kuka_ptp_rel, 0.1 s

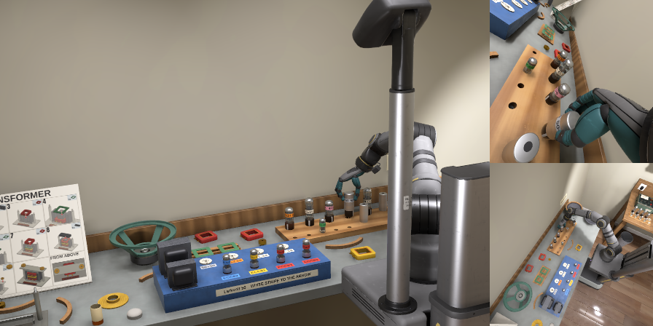R joints 30 50 22 67 23 57 -86, 596 -61 96, 0 0 -100, 54 84 0, 30, tips 13 16 105, 18 58 106, 3 60 105. Torso joints 530. Base. Camera -1118 843 793, 92 -29 -28, -31 -95 -5

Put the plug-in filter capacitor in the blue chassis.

PTP_REL {A1 -0.27, A2 -2.42, A3 -0.03, A4 -0.04, A5 0.06, A6 1.35, A7 2.23}
GRIP(14.9)
SET_index({index_x 0.1, index_y -2.1, index_z -0.5})
SET_middle({middle_x 0.0, middle_y -1.8, middle_z -0.8})
